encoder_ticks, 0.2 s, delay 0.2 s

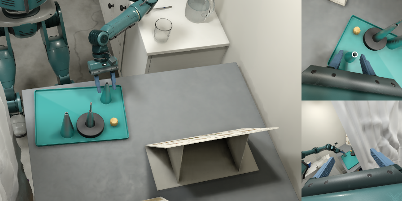R joints -14 42 48 123 -57 73 -35, 358 -324 290, 57 82 -7, 80 -57 -17, 110. L joints 59 59 -71 123 -139 76 66, 483 230 80, 57 1 -82, 1 -100 0, 52. Torso joints 379. Base. Camera 1453 -144 1530, -49 30 -82, 35 93 13
1892,2526,2589,3443,1400,2877,1655,110,2721,2715,1235,3452,463,2914,2797,52,379,0,0,2048

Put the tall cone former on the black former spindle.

1892,2525,2588,3443,1400,2877,1655,110,2722,2715,1236,3452,465,2915,2797,19,379,0,0,2048
